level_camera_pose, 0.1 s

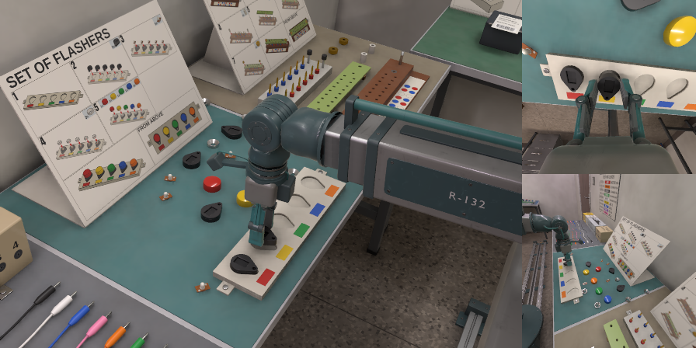R 48 724 732, 0 100 -1, 36 1 93, 37. Camera 771, 4 63 77, 100 -6 0
R512681433500600499536501593037

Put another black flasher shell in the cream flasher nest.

R512681433500600500535500594027
